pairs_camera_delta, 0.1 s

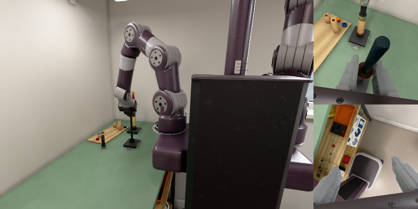R 472 25 769, -30 79 53, 93 11 35, 94. L -153 53 990, 5 48 87, 100 1 -6, 28. Base. Camera 504, 0 -97 -25

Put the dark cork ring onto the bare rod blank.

R: position x=+0 y=+0 z=+0 | L: position x=+1 y=+48 z=+11 rotation rx=+0.0 ry=-0.3 rz=+0.2 grip=-10 | base forward=+0 left=+0 turn_left=+0.0
